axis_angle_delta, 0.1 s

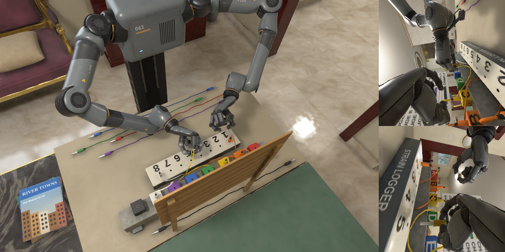R 578 -59 967, 89 -22 -39, 38 83 40, 0, tips 15 34 107, 25 55 109, 6 45 63, -14 43 57. L 565 92 1027, 89 -18 -43, 7 96 -27, 13, tips 17 -26 108, 26 -67 109, 6 -43 75, -13 -40 67. Base. Camera 931 -297 1896, -44 26 -86, 47 88 3

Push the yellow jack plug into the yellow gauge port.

right position: -0.1 -0.1 -0.6; rotation: 0.75 -0.66 -0.01 0.9; gripper: 0.0; thumb: 0.4 1.2 -0.5; index: -0.1 -1.0 -0.6; middle: 0.0 0.0 0.0; ring: 0.0 0.0 0.0
left position: 0.0 0.0 0.0; gripper: 1.4; thumb: 0.0 0.1 0.0; index: 0.0 0.0 0.1; middle: 0.0 0.0 0.0; ring: 0.0 0.0 0.0
base: 0.0 0.0 0.0
